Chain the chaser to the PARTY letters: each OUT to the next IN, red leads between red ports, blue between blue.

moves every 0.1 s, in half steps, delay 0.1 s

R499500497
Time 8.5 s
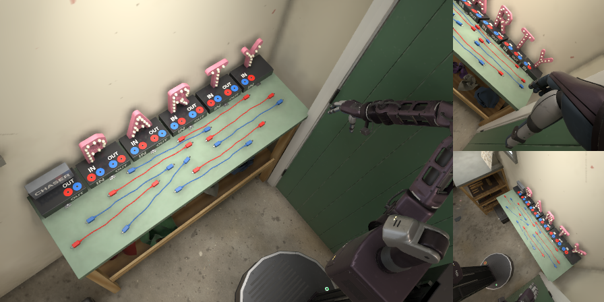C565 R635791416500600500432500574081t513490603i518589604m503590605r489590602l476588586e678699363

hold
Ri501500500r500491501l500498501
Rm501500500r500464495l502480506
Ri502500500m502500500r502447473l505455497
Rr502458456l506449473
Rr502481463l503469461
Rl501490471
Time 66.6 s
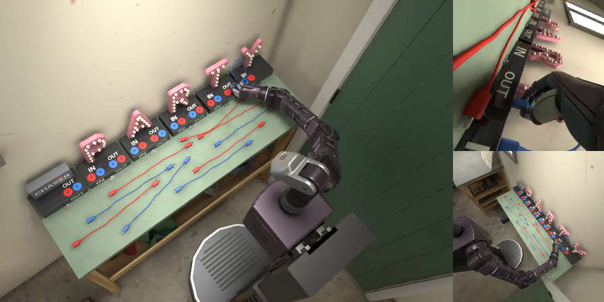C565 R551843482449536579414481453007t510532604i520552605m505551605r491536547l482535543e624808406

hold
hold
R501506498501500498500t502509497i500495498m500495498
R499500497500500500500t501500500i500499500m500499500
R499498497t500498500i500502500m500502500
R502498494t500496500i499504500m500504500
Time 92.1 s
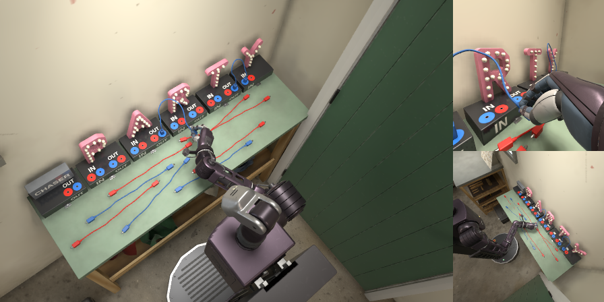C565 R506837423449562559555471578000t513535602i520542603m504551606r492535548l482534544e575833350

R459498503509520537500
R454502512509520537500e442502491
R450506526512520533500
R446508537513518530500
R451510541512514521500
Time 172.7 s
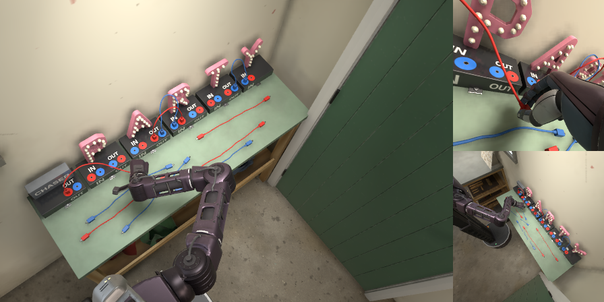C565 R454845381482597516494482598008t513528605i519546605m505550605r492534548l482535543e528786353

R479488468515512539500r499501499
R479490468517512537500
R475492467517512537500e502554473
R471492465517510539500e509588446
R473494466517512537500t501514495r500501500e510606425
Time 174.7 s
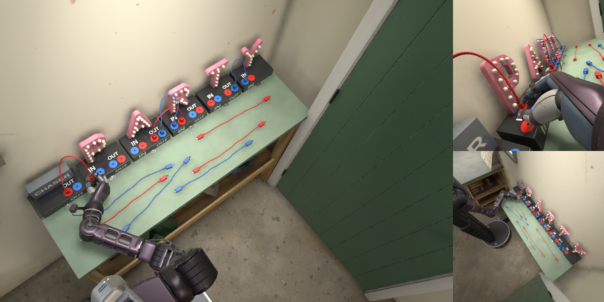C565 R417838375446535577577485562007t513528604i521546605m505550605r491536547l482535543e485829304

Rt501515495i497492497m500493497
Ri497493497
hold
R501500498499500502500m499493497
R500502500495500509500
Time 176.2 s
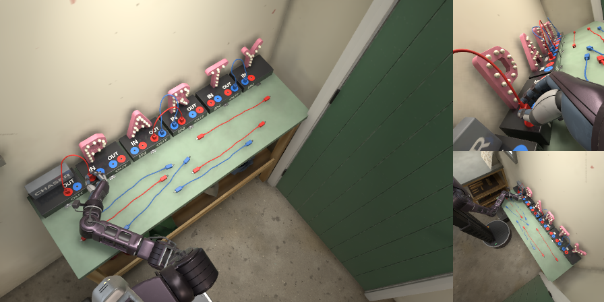C565 R417842376439533572576498565007t513529605i520547606m505550605r491536547l482535543e488830305

R499530497499484497500i498488495
Rt500519492i497488495
Rt499518493
hold
hold
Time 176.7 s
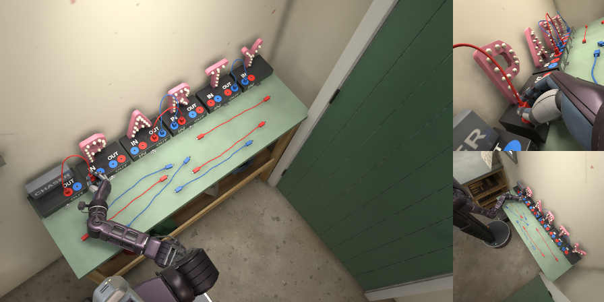C565 R417844376434532568571497571007t516530604i522548606m505551606r491536547l482535543e491831305

hold
R498506499498500499500t499510497i498493498m500493498
R499500497500500500500t500501500i500499500m500499500
R499498497t500498500i500502500m500502500
R499498496500498500500t500497500i500504500m500504500
R514492482499496497500t500493499i500510499m500507499r500500501l500500501
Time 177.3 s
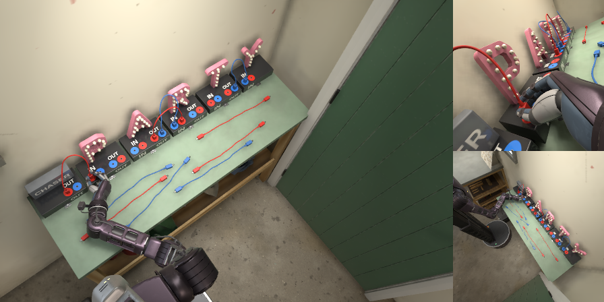C565 R417843376433532567570497571012t515528605i522550606m505554607r491536547l482535543e492831305

R531484464497492495500t499494500m500505499l500499503e546512488
R542478449494484492500t498496500i498505499m500501499r500498505e570514485
R542478444491476489500t498499500i498500500r500499503l501499504e579510490
R532482447489468484500m500498500r500497504l500500503
R523484455489466482500t499500500r500498503
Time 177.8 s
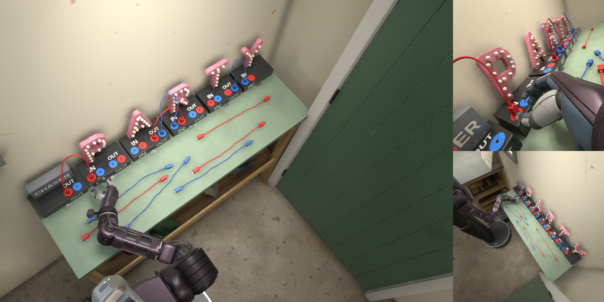C565 R426839364427542554558497581022t513523604i521557606m505557605r491534552l482533547e507834303

R516488463491466482500l500500501
R513492466492466480500l500500501
R508492469492466480500r500501501
R506494470492466479500
R505494472494464479500r500501501l501500501e538480544
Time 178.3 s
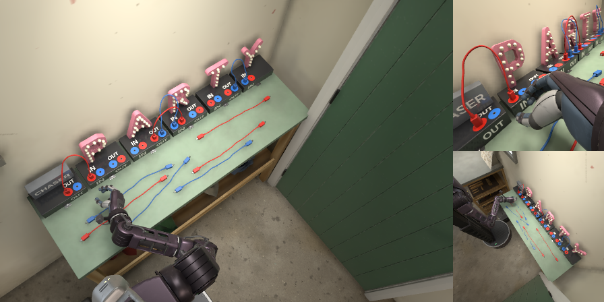C565 R429837355423557529532496595022t513522604i520557606m505556606r492533554l481534549e519831308

R504496474497466478500e534476549
R501496477497466478500
R499498479499466479500l500499501
R497498482499466479500
R497500482501466479500
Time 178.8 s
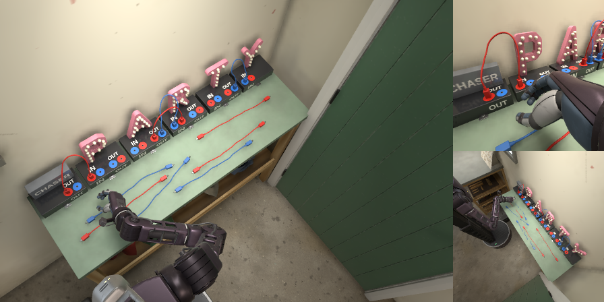C565 R430837349430571506503494600022t513522604i520557606m505556606r492534555l482533550e525826319

R494500485501466479500
R492502487503466478500
R489502490505464478500
R488504492507466479500
R487506494507466479500
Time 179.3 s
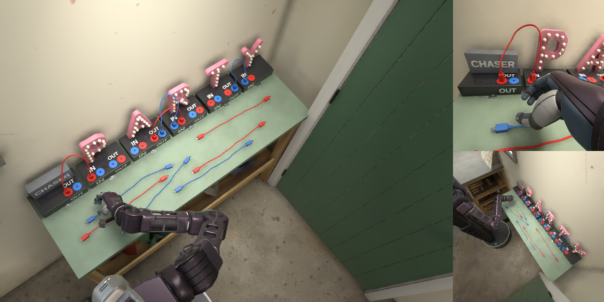C565 R428838346445583490473493596022t513522604i520557606m505556606r492534555l482533550e525819329

R485508493507466479500e489470541
R485510493509466480500
R487512494510466482500
R487518494513466481500
R489522494512468483500
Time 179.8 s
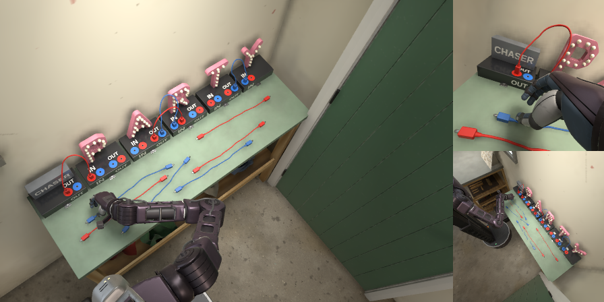C565 R426842345463592484446493584022t513522604i520557606m505556606r492534555l482533550e522813337

R493516496508480490500
hold
hold
R499500497500500500500
R499500497
R494510494500498500500
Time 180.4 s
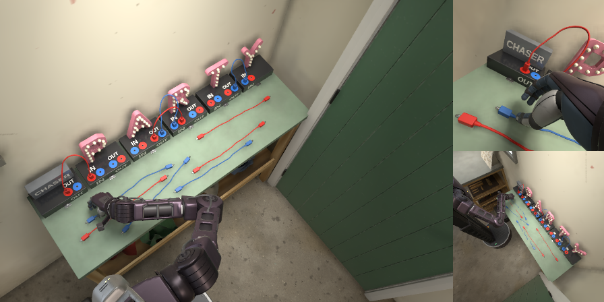C565 R425844344469594484438493578022t513522604i520557606m505556606r492534555l482533550e521812338

R483530488500496500500
R480546485
R481550487500496500500
R488542492
R493534496
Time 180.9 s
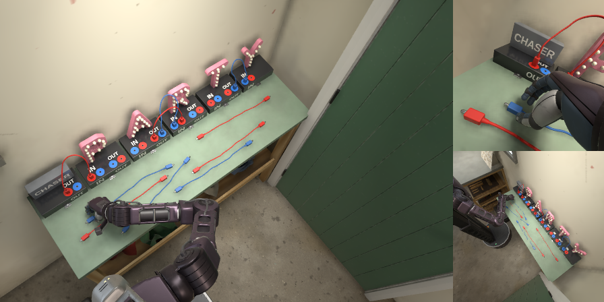C565 R422853342470594483436493576022t513522604i520557606m505556606r492534555l482533550e518816335

R498520499
hold
R499502497
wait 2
Rt500505500i500494500m500495500
hold
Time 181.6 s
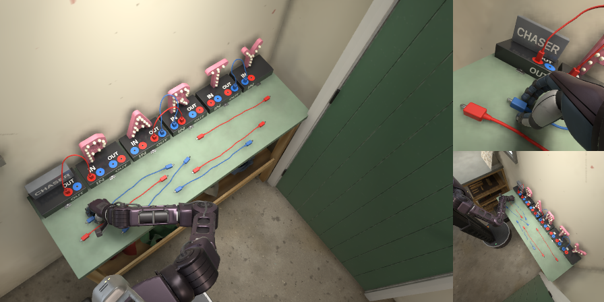C565 R421856342469594483436493577020t513523604i520556606m506556605r492534555l482533550e518817334

Ri499494500m500494500
Rt500504500i499493500m500494500
Rt500501500i500497500m500494500
Rt500499500i500499499m500494500
Rm499494500
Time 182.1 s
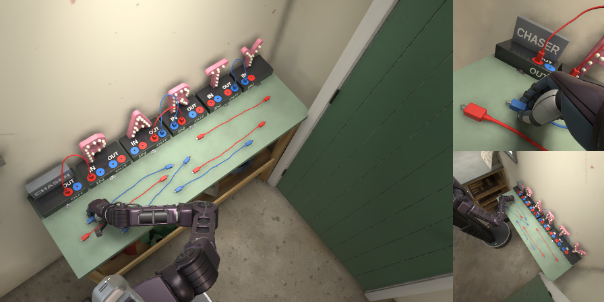C565 R421856342469594483436493577011t513526605i520550606m506548606r492534555l482533550e518817334

Rt500503499i499497499m499499499
Rt501511497i499493498m499497497l500500499
Rt501518494i499491497m499494496r500500498l501500498
Rt502521493i498489496m500492496
Rm500492496r500500497l501500498
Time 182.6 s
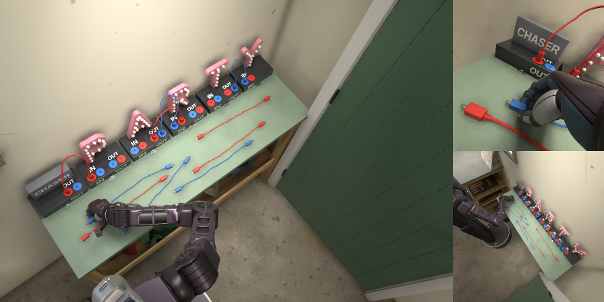C565 R421856342469594483436493577007t512528604i520549605m506547604r492534553l482533549e518817334

Rt502519493l501500498
Rr500500498
Rr500500498l500500498
hold
Rr500500498l500500498
hold
R498492499503498499500r500501498l500501498
R498474499504494495500
R496458501509488490500t502516494i498490497m499493497e490474530
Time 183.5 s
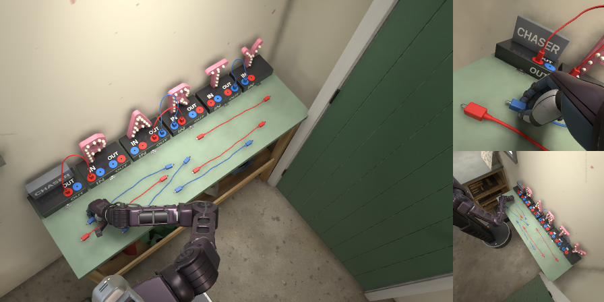C565 R421855342470594484435493576007t513528604i520549606m506547605r492534549l482533544e518816335

R495454503515480486500t501513496i498492498m499494498r500501499l500501499
R495460503520474483500i498491497
R497468503523470482500t501514496
R497476501523470482500m499493497r499501499
R497480501525470483500
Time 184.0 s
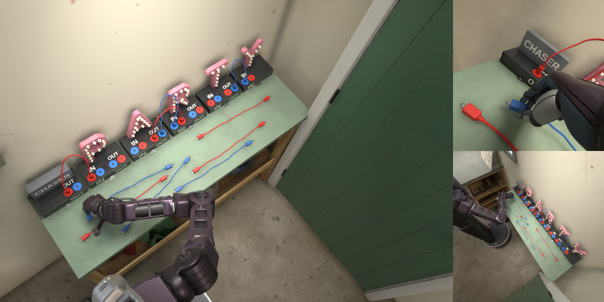C565 R421846343484599493421492561008t512527605i520548606m505546605r492535548l482535543e513809342

R496484501524470485500
R496486501525470487500
R498488499527470488500
R498488499527470490500
R497488501528472492500
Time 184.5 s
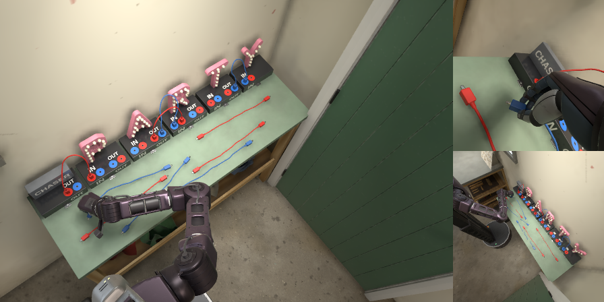C565 R421842344496599513408491537008t512527605i520548606m505546605r491536547l482535543e510804346

R497490503528472492500
R497490503529470495500
R499492504528470497500
R498492506528472497500
R498492506530472499500
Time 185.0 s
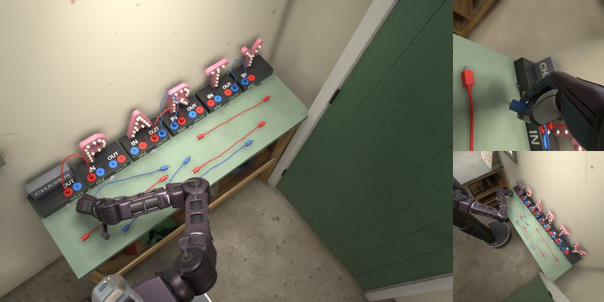C565 R421840346494594535401490511008t512527605i520548606m505546605r491536547l482535543e511800349

R498492506529470501500
R498494508528470503500e516484509
R497494509530470504500e516482509
R497494509530472506500
R498496512529472507500
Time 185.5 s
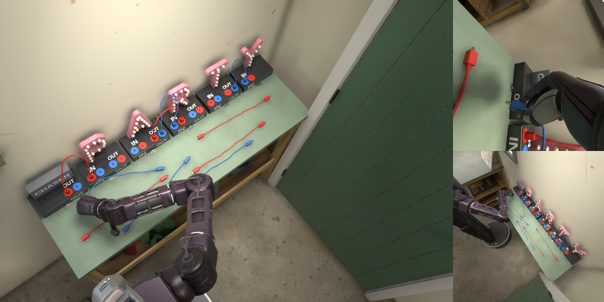C565 R420838349482582554402489484008t512527605i520548606m505546605r491536547l482535543e514797350

R498496514527472509500
R498498514527470509500
R495496515528470511500
R492498516527472513500
R489500520527472515500
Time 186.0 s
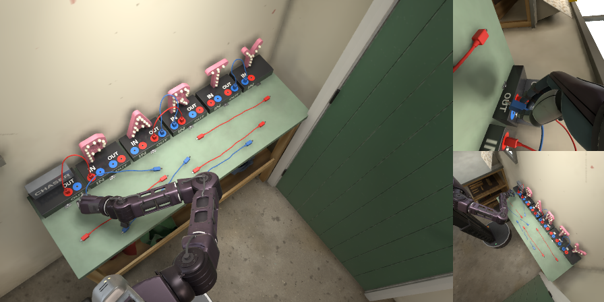C565 R418837354461566565410488458008t512527605i520548606m505546605r491536547l482535543e520796350

R486500523524470516500
R482502528523470518500
R474504534523472520500
R465508537521472520500
R460510537517476518500
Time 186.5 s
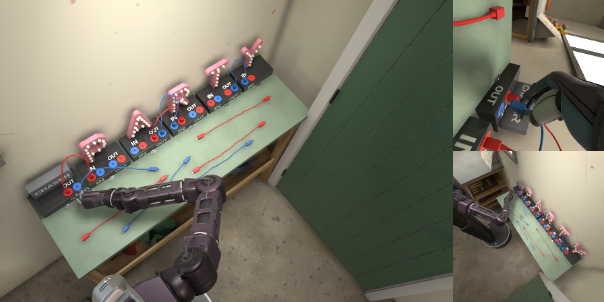C565 R413837361437545564425487435008t512527605i520548606m505546605r491536547l482535543e520800348

R462512534513480513500
R471510524508488509500
R484502511
hold
R499498497
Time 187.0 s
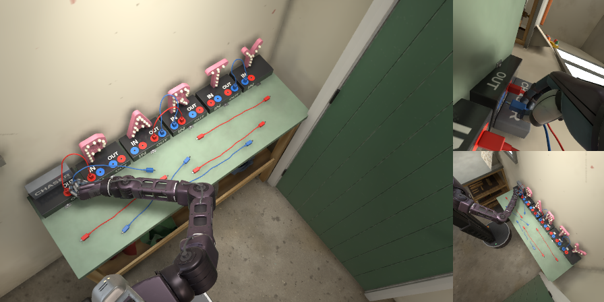C565 R406839367427534559434486426008t512527605i520548606m505546605r491536547l482535543e515805345

hold
hold
hold
R500502494503500497500
R501506492506500494500
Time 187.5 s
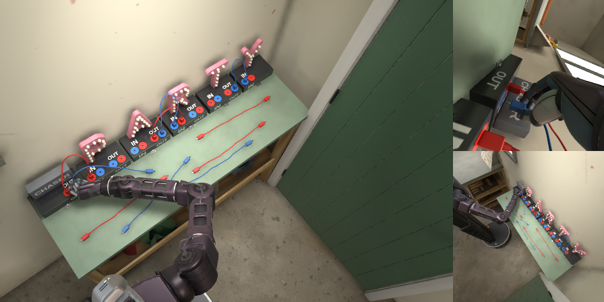C565 R406839367427534559434487426008t512527605i520548606m505546605r491536547l482535543e514805345

R500508494
R501510498
R500512500
R500512500
R500516500500494500500
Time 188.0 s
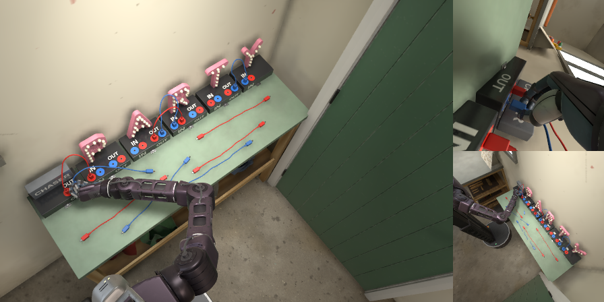C565 R406841367427534560434490426008t512527605i520548606m505546605r491536547l482535543e514805345

R501522503501486498500t502517494i498490496m500493496r500501500
R503526505501482498500t503519493i498489496m500492496
R504528506499484497500t503521493i498488496m500491496
R506528506499490497500
Rt504520493
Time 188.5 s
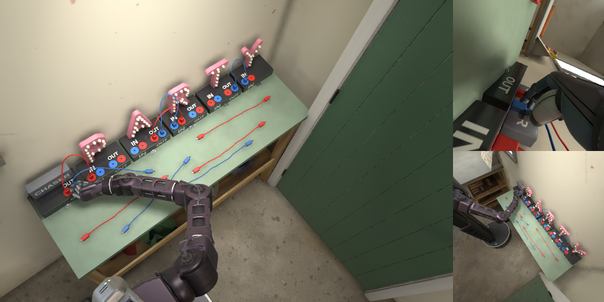C565 R406843367421533551443489418007t511528605i520549606m504547605r491536547l482535543e512806345

Rm500489495
hold
hold
R499508502501500498500m500490495
R499500497502500501500t503514495i498492497m501494497r500499501l500500501
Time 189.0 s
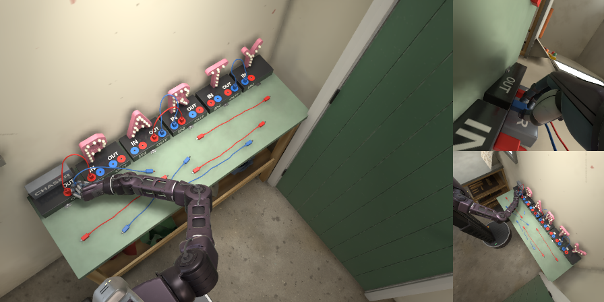C565 R406843367420533551444490418007t511528605i520549606m504547605r491536547l482535543e512806345

R499498497t502503498i499501498m501503499r500499503l501499505
R503498497t501495500i500507499m501509500r501497506l500499504
R521492486497506495500t501494500i500507499m500509500r500498506l500499505
R543482472494512492500t501494500i500506499
R557478468491522489500t500497500i500502500r500500503l501499502
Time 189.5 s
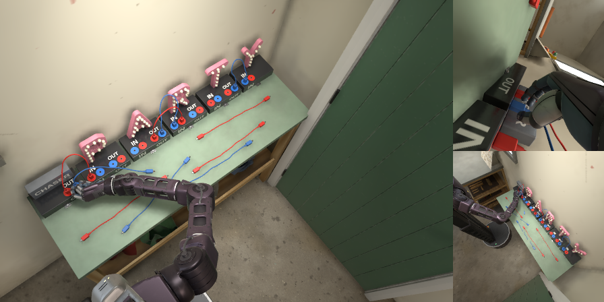C565 R410842365423535553440490420021t513523604i520556605m505556605r492533554l482533549e518804345

R557480473486528485500
R551484479483532482500
R545486485483534482500t500501500l500500501
R539490490480536483500
R536492493480536485500
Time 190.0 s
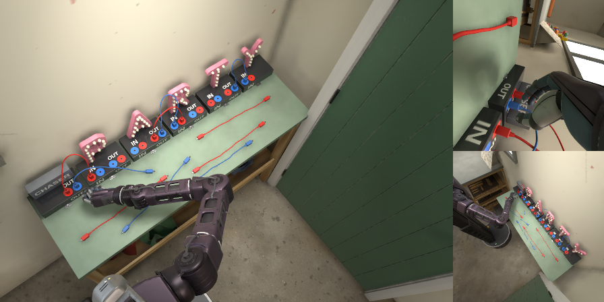C565 R423838361445552565420490441022t513522604i520556605m505556605r492533556l482533550e528794350

R533492494480534485500
R531494495477534486500
R528492497477534488500
R528494497476536490500
R528494499477536493500e501490504
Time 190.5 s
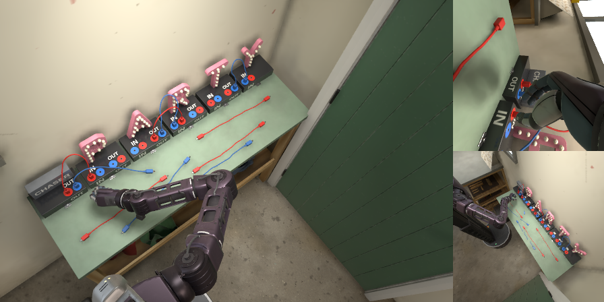C565 R432837360471570565406490468021t513523604i520556605m505557605r492533556l482533550e530790351

R527496501477536493500e501494503
R526496504478536495500e502496501
R526496504480536498500
R525496508481538500500
R526498511481538500500
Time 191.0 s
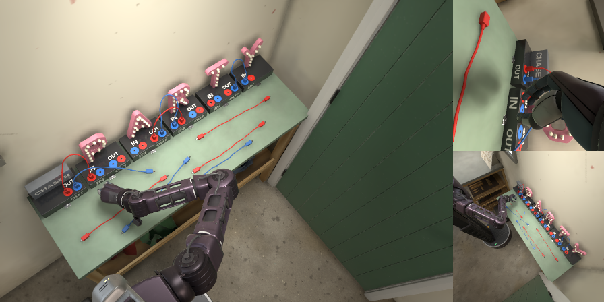C565 R440837361492582557400490500021t513523604i520556605m505557605r492533556l482533550e530790351

R525498513483540501500
R525498513483540501500
R523500514485540501500
R523500518487540502500
R522500522491542503500
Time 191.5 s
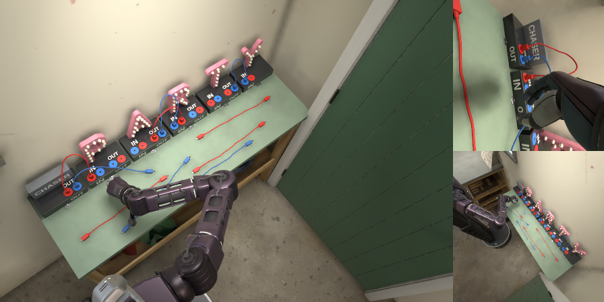C565 R446837365508589545407491534021t513523604i520556605m505557605r492533556l482533550e530791350

R522502524492542504500
R519502525494542504500e491504501
R520502528495542503500e488498504
R516502528496540501500e477472520
R511504525497536501500e464430539
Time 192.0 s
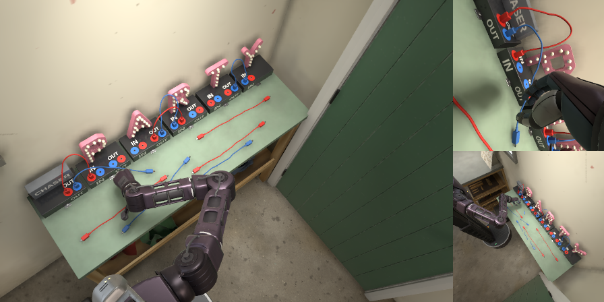C565 R452838371520592534424492565021t513523604i520556605m505557605r492533556l482533550e528791351

R510504527500536500500e448392550
R515504532500538500500e439386543
R518504535498542499500e438406528
R520504534497544501500e446430516
R518506533499544502500e451450509
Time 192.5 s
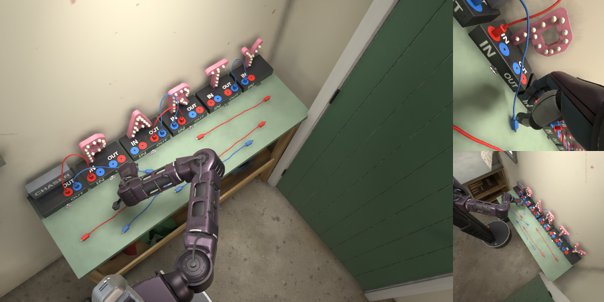C565 R456840379529592525450492586021t513523604i520556605m505557605r492533556l482533550e514768360

R515508530499544502500e456468505
R514512528499544502500e455478502
R511516525497542503500e460494500
R509516518499534504500e477500499
R504510508499520504500e490506499
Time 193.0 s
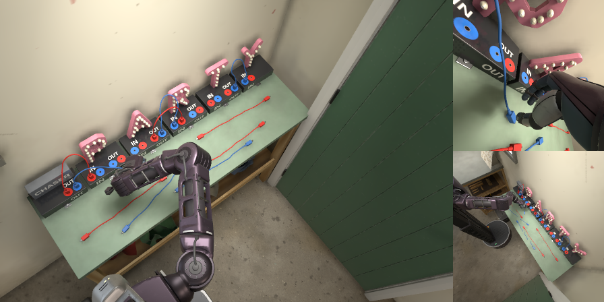C565 R459843385533594513483493598021t513523604i520556605m505557605r492533556l482533550e505764360

Re494500500
hold
hold
R510500501498498512500
R520508502496496524500
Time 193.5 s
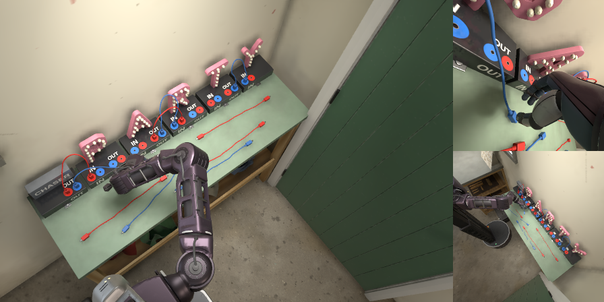C565 R460844386531595511486493599021t513523604i520556605m505557605r492533556l482533550e505764361

R528520505494494532500
R524530504494494530500
R518536504497494522500
R510538501499496515500
R504534501499498508500
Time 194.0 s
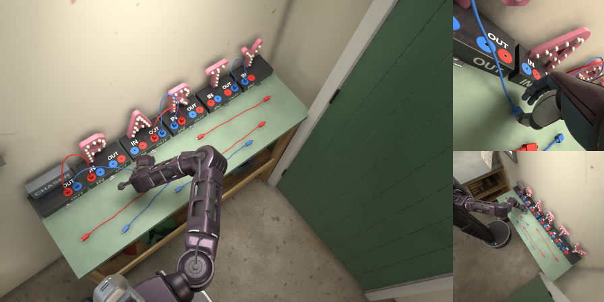C565 R464851387510599509483493598021t513523604i520556605m505557605r492533556l482533550e518768360

R500526500
R501514498
hold
hold
R499498497
hold
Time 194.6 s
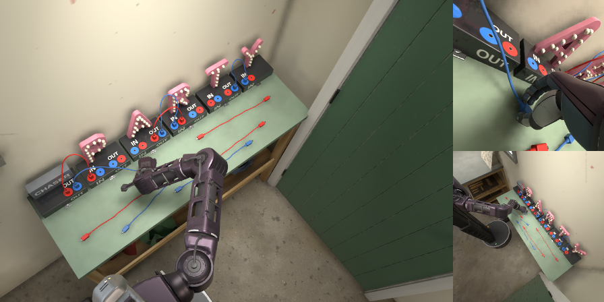C565 R465855387508599509483493598021t513523604i520556605m505557605r492533556l482533550e518770359

Rt500505500i500496500m500496500
hold
R498498499i500495500m500496500
Rt500504500i500495500m500495500
Rt500504500i500495500
Rt500499500i500495500m501500500
